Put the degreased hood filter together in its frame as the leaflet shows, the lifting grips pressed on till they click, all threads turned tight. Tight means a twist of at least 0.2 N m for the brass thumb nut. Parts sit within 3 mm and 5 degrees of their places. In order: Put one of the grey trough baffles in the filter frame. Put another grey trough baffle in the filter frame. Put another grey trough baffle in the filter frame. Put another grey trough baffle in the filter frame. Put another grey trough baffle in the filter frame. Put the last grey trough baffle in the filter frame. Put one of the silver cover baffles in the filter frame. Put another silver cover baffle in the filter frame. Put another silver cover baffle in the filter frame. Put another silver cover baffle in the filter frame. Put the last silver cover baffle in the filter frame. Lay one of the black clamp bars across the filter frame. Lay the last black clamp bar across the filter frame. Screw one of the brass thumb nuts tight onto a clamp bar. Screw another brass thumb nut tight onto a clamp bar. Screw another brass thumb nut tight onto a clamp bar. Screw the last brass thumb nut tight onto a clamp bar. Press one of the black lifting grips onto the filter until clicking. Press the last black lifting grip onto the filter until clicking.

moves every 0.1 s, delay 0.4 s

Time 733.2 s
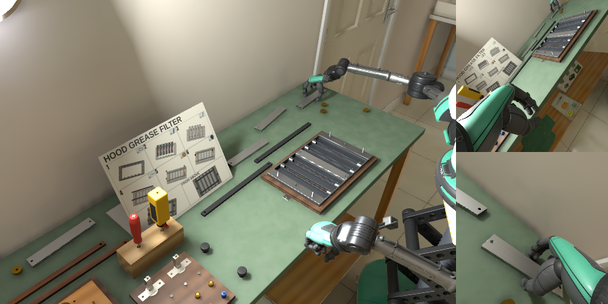C538 R601738666496600504425495566048t514516625i524578625m506579626r490540566l479539559e696690607 L562705411500600500539500408008t515465624i524442625m506441625r490460566l478461559e644678360

Rt500511501i500489500m500489500
Rt500512500i500488500m500488500
Rt500510500i500495500m500494500
Rt500502499i500499500m500498499
Rt500507498i499498499m500497498r500500499l500500499
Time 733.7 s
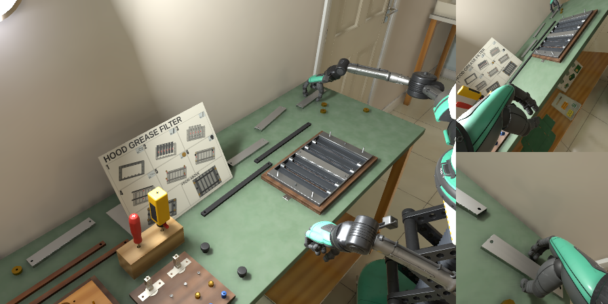C538 R601738666496600504425494566047t515515624i524577625m506577626r490540566l479539559e696690607 L562705411500600500539500408008t515465624i524442625m506441625r490460566l478461559e644678360

Rt501511497i499495498m500495497r500500497l500500497
Rm500495498
Rt501511498i500495499r500500497l501500498
Rm500495499r500500497l501501498
R500496499l501501498
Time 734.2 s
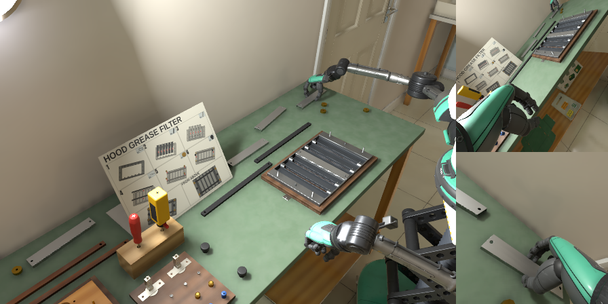C538 R601738666496600504425494566033t515522624i523569625m506569625r490540565l479539558e696690607 L562705411500600500539500408008t515465624i524442625m506441625r490460566l478461559e644678360

R500490500r500500497l500500498
R500479497500499500500m499494498l500500498
R500467492500497500500r500501497l500500498
R499461479500492500500
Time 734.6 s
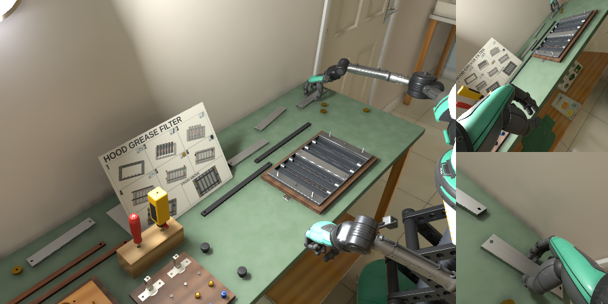C538 R601738666496600504425494566032t515522624i524569625m507569625r491540561l479540555e696690607 L562705411500600500539500408008t515465624i524442625m506441625r490460566l478461559e644678360

R499466460500485500500l500501498
R498476444500480500500r499501499
R498488436499477500500
R498495434499475499500
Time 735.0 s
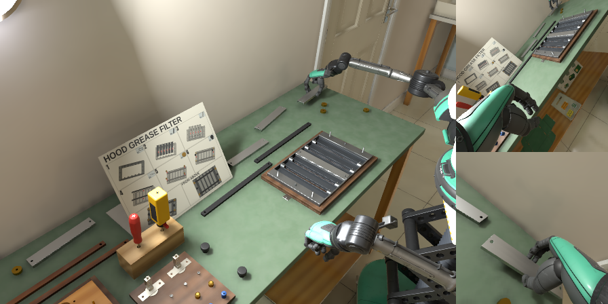C538 R601729664495600504424494564032t515522624i524569625m506569625r491541558l479540553e697688607 L562705411500600500539500408008t515465624i524442625m506441625r490460566l478461559e644678360

R498499433499475499500r500501499l500501500
R497499433499475500500
R497500433498475500500
R498500433498475500500
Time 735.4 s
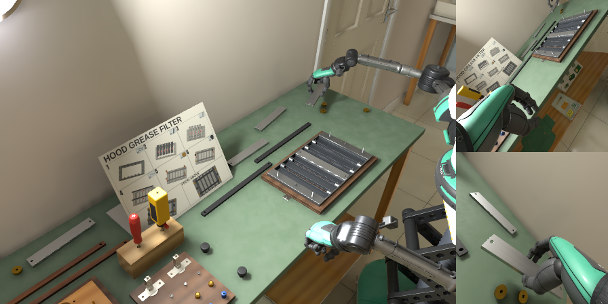C538 R601720642495600503409494541032t515522624i524569625m506569625r490542557l479541551e706683608 L562705411500600500539500408008t515465624i524442625m506441625r490460566l478461559e644677360

R498500433499475500500
R498500433499475500500
R497500432499475500500
R497500433499476500500
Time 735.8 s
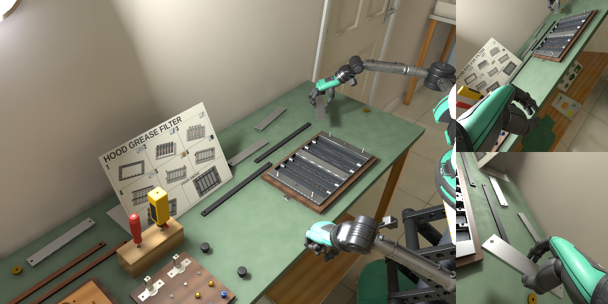C538 R600720615495600501400494507032t515522624i524569625m506569625r490542556l478542551e710680607 L562705411500600500539500408008t515465624i524442625m506441625r490460566l478461559e644678360

R497500433499476500500e479512501
R497501433499475499500e473514500
R497501433499475500500
R498504436499477500500
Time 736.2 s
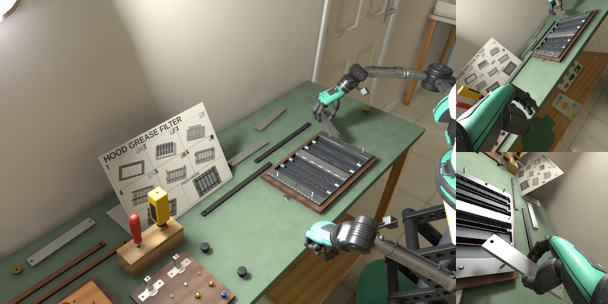C538 R599720588494600500404494473032t515522624i524569625m506569625r490542556l478542551e709682607 L562705411500600500539500408008t515465624i524442625m506441625r490460566l478461559e644678360

R499508444499480500500
R499511458499484500500
R500514477
R500512492500497500500
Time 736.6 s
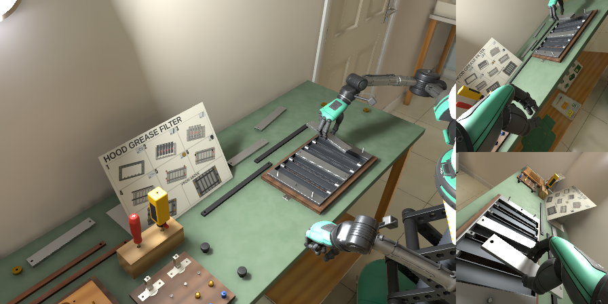C538 R598721561495600498419495442032t515522624i524569625m506569625r490542556l478542551e698688607 L562705411500600500539500408008t515465624i524442625m506441625r490460566l478461559e644677360

hold
R500501500
hold
hold
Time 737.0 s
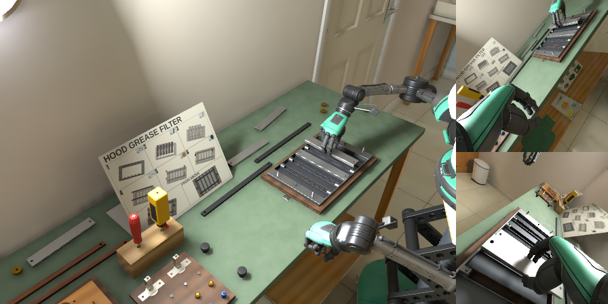C538 R598726547496600497430495428032t515522624i524569625m506569625r490542556l478542551e689694605 L561705411500600500539500408008t515465624i524442625m506441625r490460566l478461559e644677360

hold
R500500500
R500502500
R500503499
R499503499500499499500
R499503499
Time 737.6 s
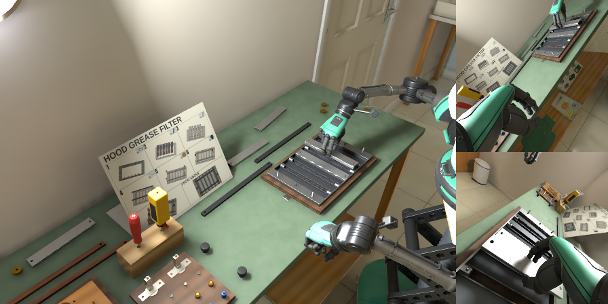C538 R598727546496600497431495428032t515522624i524569625m506569625r490542556l478542551e688695605 L562705411500600500539500408008t515465624i524442625m506441625r490460566l478461559e644677360

R500504500
R501505500
R501505500
R500505500
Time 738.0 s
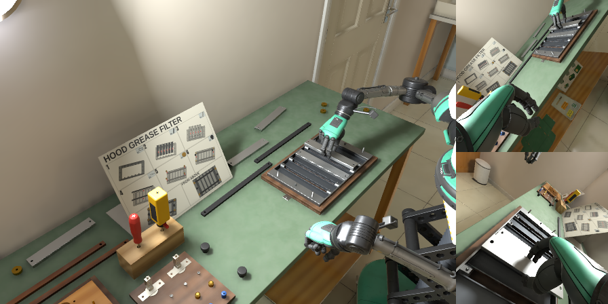C538 R598728546497600496431495428032t515522624i524569625m506569625r490542556l478542551e688695605 L562705411500600500539500408008t515465624i524442625m506441625r490460566l478461559e644677360

R500505500t499511498m500495499r500501500
R500505500
R501505500
R501505500
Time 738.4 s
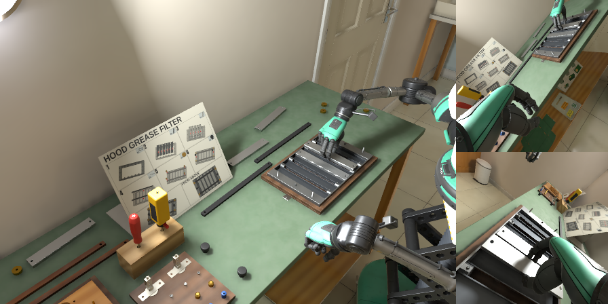C538 R598730546497600496431495427032t515522624i524569625m506569625r490542556l478542551e688696605 L562705411500600500539500408008t515465624i524442625m506441625r490460566l478461559e644677360

R501505500
R500499500t502510498i499494499m500494498
hold
hold
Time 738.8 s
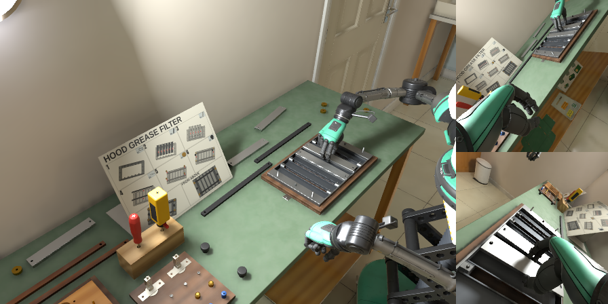C538 R598732546497600496431495427032t514523624i524569625m506569626r490543556l478542551e688696605 L562705411500600500539500408008t515465624i524442625m506441625r490460566l478461559e644677360

hold
hold
hold
hold
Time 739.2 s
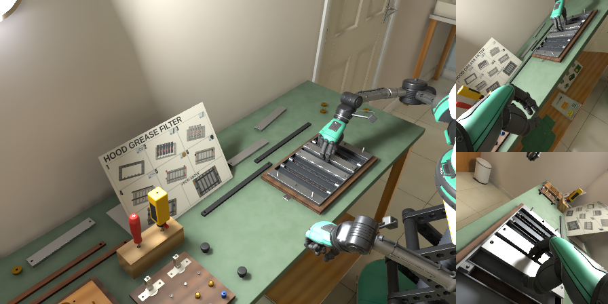C538 R598732546497600497431495427032t515522624i524569625m506569625r490543556l478542551e688696605 L562705411500600500539500408008t515465624i524442625m506441625r490460566l478461559e644677360

hold
R501500499
R501502499
R501504500
R500505501
R500505500
R500505500
hold
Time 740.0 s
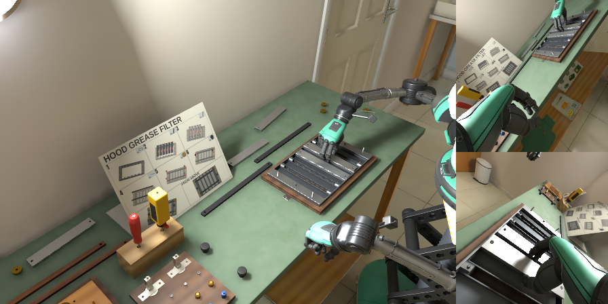C538 R598732546497600497431495427032t515522624i524569625m506569625r490543556l478542551e688696605 L562705411500600500539500408008t515465624i524442625m506441625r490460566l478461559e644677360

R500499500
hold
hold
hold
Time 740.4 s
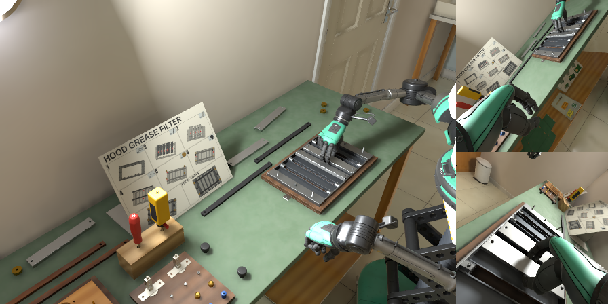C538 R598734546497600496431495427032t515522624i524569625m506569625r490543556l478542551e689697605 L562705411500600500539500408008t515465624i524442625m506441625r490460566l478461559e644677360

hold
hold
R501500500t501508499i499496499m500496499
R501500501t500503500i500499500m500499500
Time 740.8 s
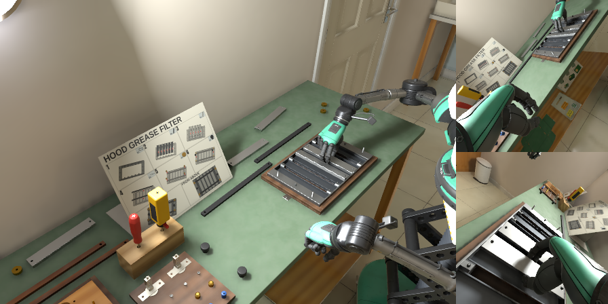C538 R598734546497600496431495427032t515522624i524569625m506569625r490543556l478542551e689697605 L562705411500600500539500408008t515465624i524442625m506441625r490460566l478461559e644677360

Rt500499500i500501500m500501500
R501499501t500499500i500501500m500501500
R500493500t500498500i500502500m500502500
R499486501501501500500t500498500i500502500m500502500
R494475508500505500500i500502500m500502500
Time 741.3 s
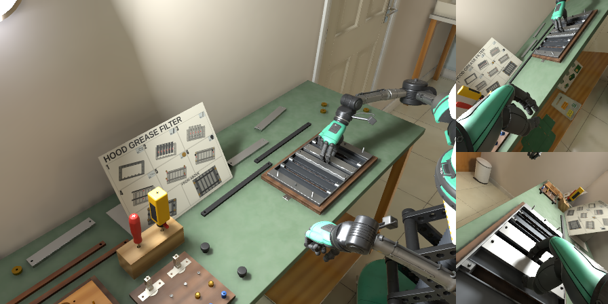C538 R598734546497600496431495427033t515521625i524569626m506569626r490543556l478542551e689697605 L562705411500600500539500408008t515465624i524442625m506441625r490460566l478461559e644677360

R489469518500510500500i500503500m500503500r500500503l500500502
R479472534500518500500r500498506l501498505
R471482546500525500500r500499503l501497504
R466492553500528500500r500497504l500498504
